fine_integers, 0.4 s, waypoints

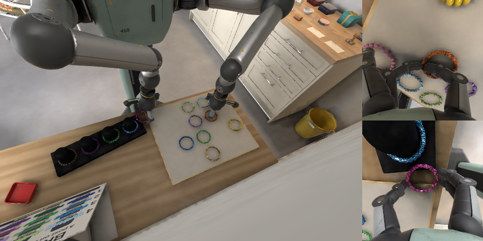R 353 -76 26, 2 -19 -98, -99 -15 1, 64, tips 0 -41 145, 23 37 147, 0 40 146, -23 95 135. L 442 261 9, -8 9 -99, 68 -72 -12, 4, tips 0 13 128, 23 -96 134, 0 -9 130, -23 -97 134. Base. Camera 780 -141 713, -42 28 -86, 40 91 9
35328,-7553,2617,22741,-19593,2045,6401,0,-4148,14476,2303,3718,14653,0,4023,14626,-2303,9507,13524,44207,26101,872,-28139,-11210,597,353,0,1256,12784,2303,-9649,13392,0,-867,13031,-2303,-9748,13374,0,0,0

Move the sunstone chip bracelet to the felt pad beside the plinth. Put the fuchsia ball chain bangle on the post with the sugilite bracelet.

35417,-7660,7211,22667,-19523,2153,4937,0,-2682,14287,2303,2795,14571,0,2825,14524,-2303,8321,14244,42861,22487,3447,-27704,-12575,1076,81,0,878,12652,2303,-9385,13646,0,-216,12731,-2303,-9936,13235,-7,21,1
